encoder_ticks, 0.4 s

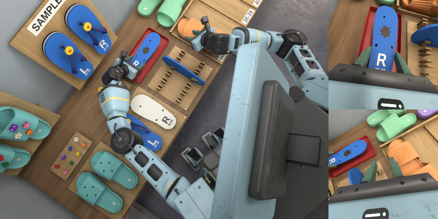R joints 67 39 -62 110 -155 77 59, 571 -182 149, 70 3 -71, 5 -100 1, 36. L joints 82 18 -82 43 -59 48 -72, 656 83 56, 22 -70 -68, -95 -30 -1, 63. Torso joints 482. Base. Camera 246 224 1101, 12 -10 -99, -60 -80 0
2808,2492,1347,3302,283,2926,2718,36,2983,2255,1118,2534,1372,2596,1233,63,482,0,0,2048

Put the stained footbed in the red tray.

2808,2493,1347,3302,283,2926,2718,36,2942,2224,1134,2466,1377,2575,1181,60,482,0,0,2048
